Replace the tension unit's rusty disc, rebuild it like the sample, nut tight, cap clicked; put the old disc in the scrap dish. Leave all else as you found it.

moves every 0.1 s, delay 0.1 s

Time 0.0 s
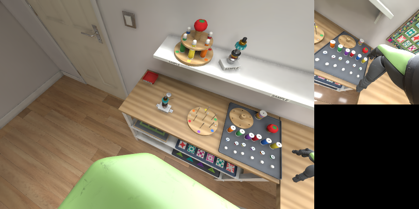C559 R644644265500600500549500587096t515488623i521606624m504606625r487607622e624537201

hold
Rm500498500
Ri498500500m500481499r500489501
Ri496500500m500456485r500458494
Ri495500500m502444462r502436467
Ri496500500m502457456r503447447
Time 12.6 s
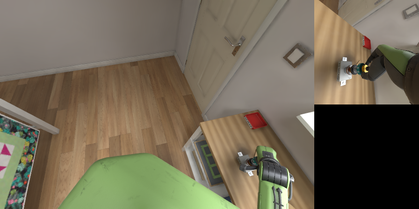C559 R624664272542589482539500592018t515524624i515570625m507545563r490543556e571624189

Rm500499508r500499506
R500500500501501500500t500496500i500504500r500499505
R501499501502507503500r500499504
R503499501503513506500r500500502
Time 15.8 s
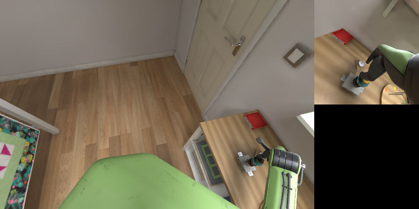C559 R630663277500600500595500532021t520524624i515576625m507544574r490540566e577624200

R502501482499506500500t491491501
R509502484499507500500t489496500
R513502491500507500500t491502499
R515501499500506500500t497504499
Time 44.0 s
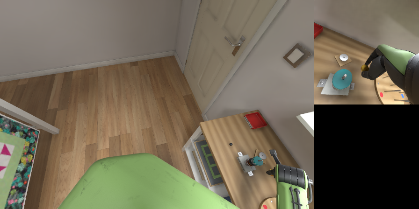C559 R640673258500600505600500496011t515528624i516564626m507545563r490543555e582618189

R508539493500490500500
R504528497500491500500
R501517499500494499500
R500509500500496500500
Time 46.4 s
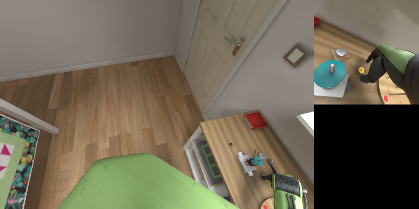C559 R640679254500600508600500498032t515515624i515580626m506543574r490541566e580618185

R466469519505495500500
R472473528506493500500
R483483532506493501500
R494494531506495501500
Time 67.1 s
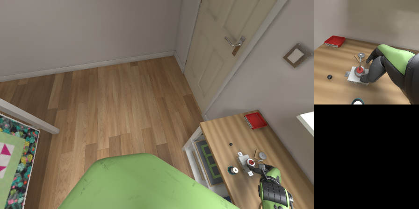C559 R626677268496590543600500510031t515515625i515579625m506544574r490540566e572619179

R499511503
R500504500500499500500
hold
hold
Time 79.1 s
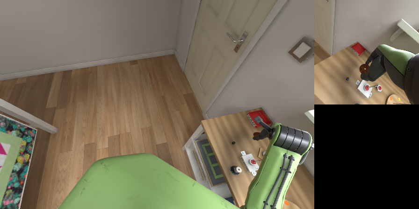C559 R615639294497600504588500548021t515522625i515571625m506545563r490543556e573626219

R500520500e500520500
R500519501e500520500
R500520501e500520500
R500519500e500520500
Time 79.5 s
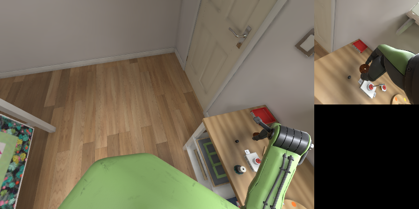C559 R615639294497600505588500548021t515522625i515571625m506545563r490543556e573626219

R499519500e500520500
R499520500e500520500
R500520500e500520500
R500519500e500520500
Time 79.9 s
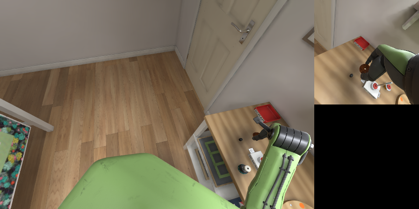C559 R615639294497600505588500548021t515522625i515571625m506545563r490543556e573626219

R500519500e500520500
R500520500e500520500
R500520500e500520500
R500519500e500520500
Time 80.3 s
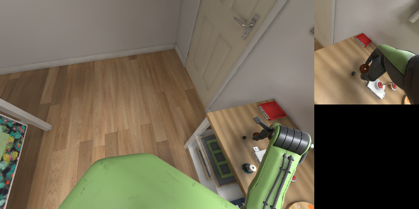C559 R615639294497600505588500548021t515522625i515571625m506545563r490543556e573626219

R499517501e501520501
R499513501e502519503
R500508500e502512502
hold
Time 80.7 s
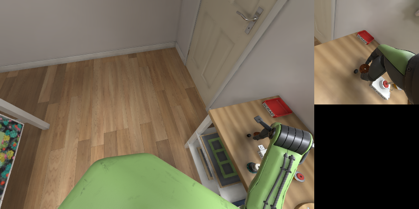C559 R615637294497600504588500548021t515522625i515571625m506545563r490543556e573626220

hold
hold
hold
R506500506
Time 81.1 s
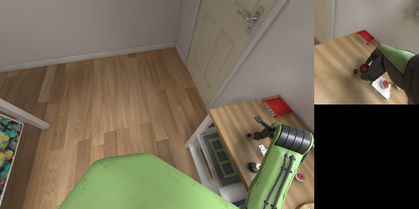C559 R615637294498600504588500548021t515522625i515571625m506545563r490543556e574627220

R514499513500501500500
R524499521500502500500
R532499528
R536499532
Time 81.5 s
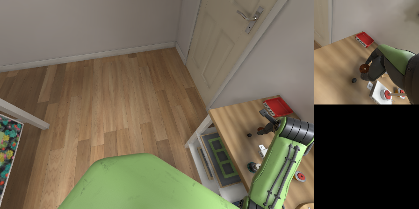C559 R623637301497600504589500546021t515522625i515571625m506545563r490543556e577625226

R536499532
R537498532
R537498532
R538498532501499499500
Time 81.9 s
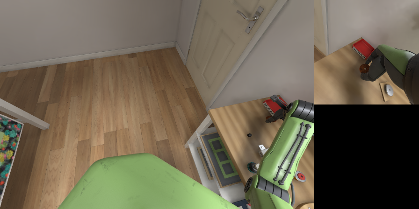C559 R639637316497600504589501546021t515522625i515571625m506545563r490543556e584618241

R537498531501498499500
R537498531500498499500
R535498530500497499500
R527498523
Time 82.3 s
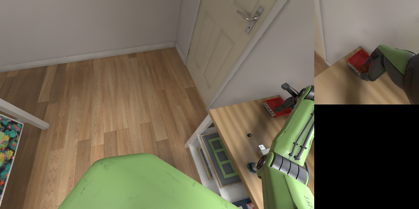C559 R654636330497600504587501549021t515522625i515571625m506545563r490543556e591605256

R519499515501498499500
R510499507
hold
hold
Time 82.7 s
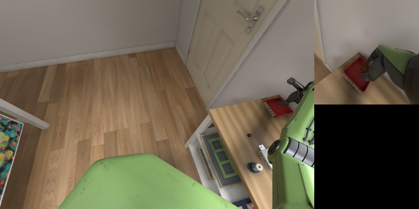C559 R661636336497600504586500551021t515522625i515571625m506545563r490543556e595593264

R500497501
R499496503500499500500
R497500505
R496507506500498500500
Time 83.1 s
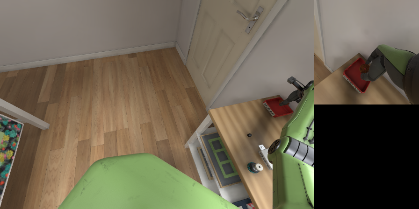C559 R661635337497600505586500552021t515522625i515571625m506545563r490543556e595593264

R498513504t500512498
R499517501500499500500
R500520500500499500500
R500520500
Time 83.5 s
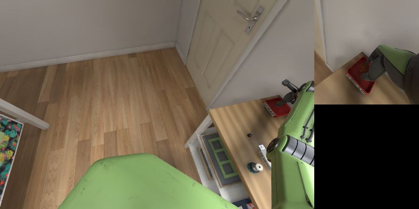C559 R660641338497600505585500553021t514522625i515571625m506545563r490543556e594593265

R500513500
R500507500
R500503500
hold
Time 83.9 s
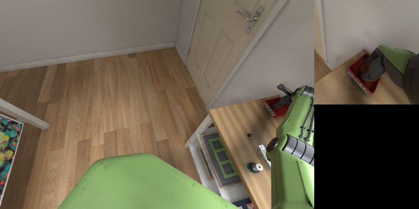C559 R660646338497600505584500554021t514522625i515571625m506545563r490543556e594593266

hold
Rt501509498i501492498
Rt500503500i500497500
Rt500499500i500501500
Rt500498500i500502500
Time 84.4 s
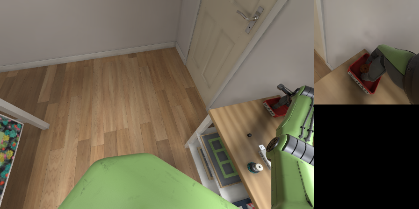C559 R660646338497600505584500554021t514522624i515571625m506545563r490543556e594593266

Rt500497500i500503500
Rt500496500i500503500
Rm500499503r500499503
Rt501499500m500499506r500499505
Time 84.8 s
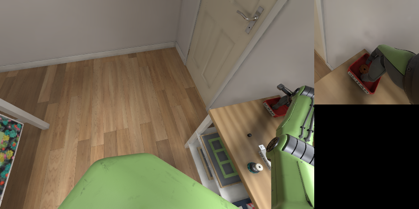C559 R660646338497600505584500554025t514519625i515574626m506545563r490543556e594593266

R499499500r500499505
R499492500m500500506r500499506
R500486500t501498500i500503500m500500506r500499505
R500485500m500500505r500499504
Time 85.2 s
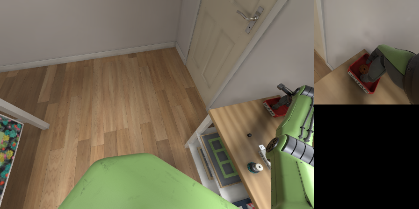C559 R660645338497600505584500554027t515517625i515576626m506544569r490541562e594593265

R500487500
R500488500500501500500
R499488500501502501500m500500501r500500501
R490484500504506502500
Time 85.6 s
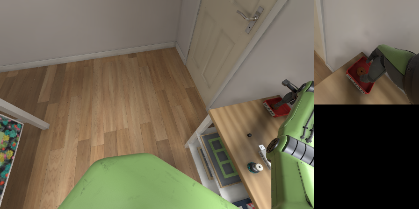C559 R660639338497600505585500553030t515515625i515578626m506544574r490540565e594593265

R480482500508510504500
R472488500511512505500
R468496499512512506500
R467503498513511506500
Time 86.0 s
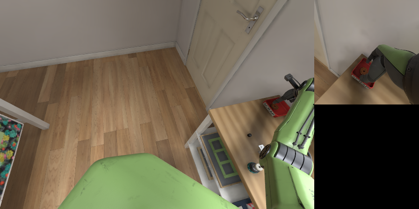C559 R652632338494598516591499542031t515515625i515579626m506544574r490540566e591601261

R468506498514510505500
R469509497515509505500
R470510497515508504500
R474510497514506504500
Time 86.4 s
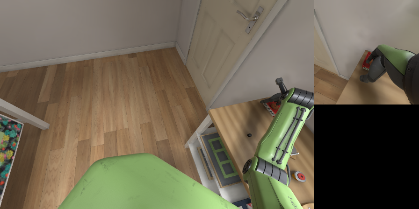C559 R638634338490592538596499526031t515515625i515579626m506544574r490540566e582614252

R480509497512504503500
R488506499
R496502500502500501500
hold
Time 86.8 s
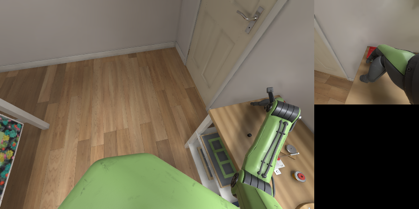C559 R630637337489584553598500520031t515515625i515579626m506544574r490540566e575621244

R500500501500500500500
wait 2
R500499500
R500495500e500495500
R500489500e500488500
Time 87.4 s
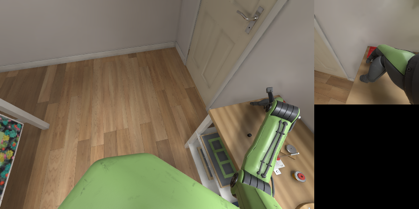C559 R630637337489584554598500520031t515515625i515579626m506544574r490540566e575621244

R500483500e500482500
R500478500e500480500
R500474500e501479501
R500475500e501479501
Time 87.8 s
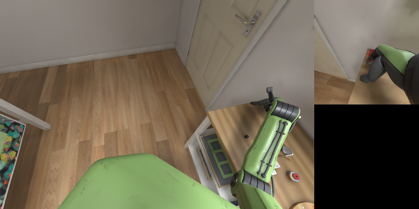C559 R630637337489584554598500520031t515515625i515579626m506544574r490540566e575621245

R500479499e500480500
R500480500e500480500
R499480500e500480500
R499481500e499480500
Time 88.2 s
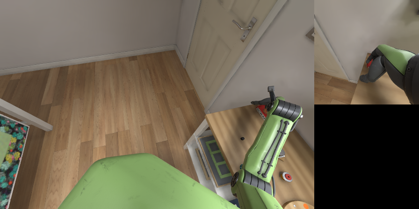C559 R630636337490584554598500519031t515515625i515579626m506544574r490540566e576620245

R500481500e500480500
R500480500e500480500
R500479500e500480500
R500480500e500480500
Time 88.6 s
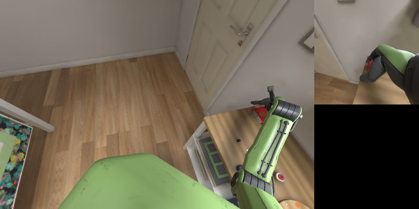C559 R630636337489584554598500519031t515515625i515579626m506544574r490540566e575621245

R500481500e500480500
R500481500e500480500
R500480500e500480500
R500480500e500480500
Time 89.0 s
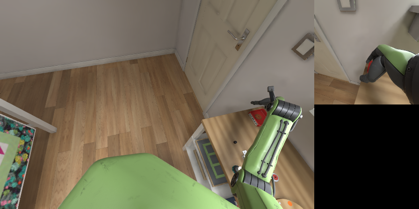C559 R630636337489584554598500520031t515515625i515579626m506544574r490540566e575621245

R500480500e500480500
R500484500e499481499
R500490500e499485499
R499495500e499492499
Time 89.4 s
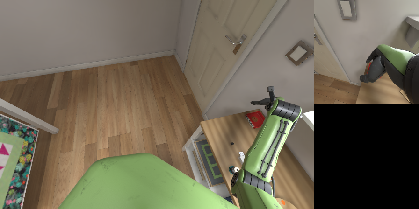C559 R630636337489584554598500520031t515515625i515579626m506544574r490540566e575621245

hold
hold
R503505494500501500500
R506512485500503500500
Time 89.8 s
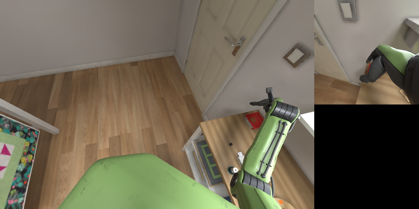C559 R630638337489584554598500520031t515515625i515579626m506544574r490540566e575621244

R509521474500505500500
R512526465500507500500
R514528461500507500500
R514528461500507500500
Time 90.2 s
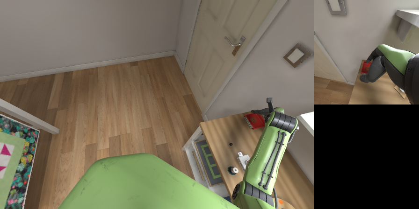C559 R634646326493584554599500512031t515515625i515579626m506544574r490540566e576624234

R514527460500507500500
R514527459500507500500
R514526459500507500500
R514526459500506500500
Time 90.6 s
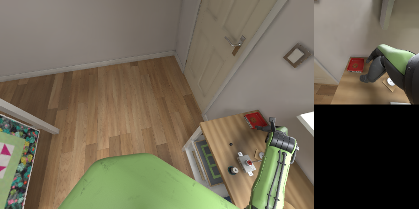C559 R640659309499584555600500502031t515515625i515579626m506544574r490540566e578625218

R514526460500505500500
R513528460500505500500
R512531463
R511532467499502500500
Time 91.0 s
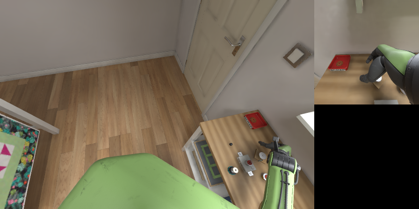C559 R647671291504584555600500493031t515515625i515579626m506544574r490540566e579624204

R508527477
R505521488500500500500
R502511496
hold
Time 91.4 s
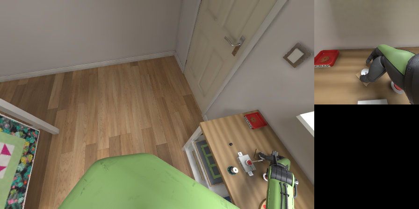C559 R650683281504584554600500492031t515515625i515579626m506544574r490540566e579623200

hold
hold
R500508500500499500500
R499516500500498500500
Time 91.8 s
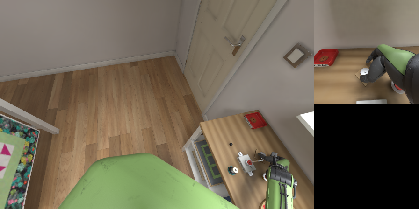C559 R650684281504584555600500492031t515515625i515579626m506544574r490540566e579623200

R499514501
R500508501500499500500
R500504500
R500502499
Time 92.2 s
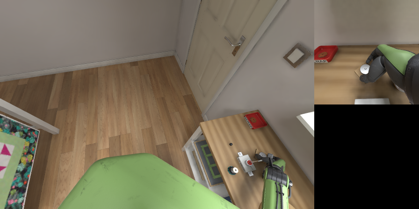C559 R650689281503584555600500494031t515515625i515579626m506544574r490540566e579624203

hold
hold
Rt500505500i500495500
hold
Rt500505500i500494500
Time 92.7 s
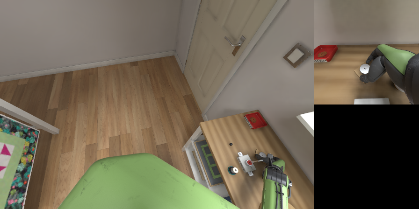C559 R650690281503584555600500494028t515517625i515576626m506544574r490540566e579624203

Rt500505500i500494500
Rt500505500i500494500
Rt500502499i500497499
Rt500506498i501494498m500500499r500500499
Rt500510498i501490498m500500497r500500497
Rt501512498i501489498
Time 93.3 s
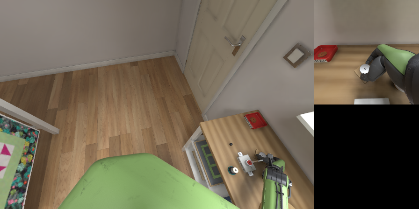C559 R650690281503584555600500494022t515520624i515572625m506544574r490540566e579624203

R500498500m500500497r500500497
R500495500m500500497r500500497
R500492500m500500497
R499489500500501500500t500507499i501493499m500500497r500500497
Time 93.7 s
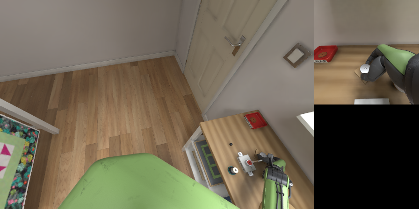C559 R650689281503584555600500494021t515521624i515572625m506544570r490540562e579624203

R499484500500502500500t500504499i501495499m500500497r500500497
R499479500500502500500r500501498
R494469501500502500500
R487459501500502500500i500496499
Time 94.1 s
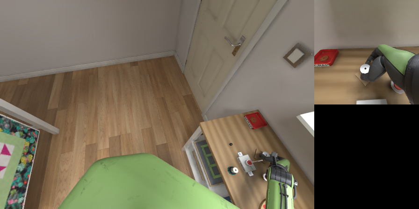C559 R650682280504584554600500492022t515520624i515572625m506544567r490541559e579623199

R476456500t500506499i500495499
R467459498500499500500t500507499i500494499
R460465493500496500500t501508499i501493499m500501499
R459473487500495500500t501509499i501491499m500501498r500501499
